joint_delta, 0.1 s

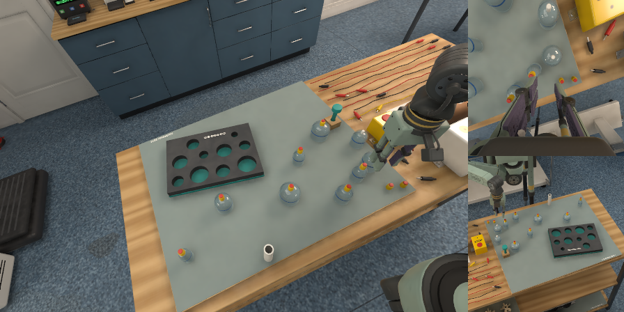R joints 97 108 -61 129 -58 99 -125, 508 -135 127, 0 0 -100, -26 -97 0, 31. Torso joints 572. Base. Camera 296 251 624, 57 -5 -82, -25 -96 -11

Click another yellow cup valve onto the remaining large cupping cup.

R526507496507503489564500 B500500500
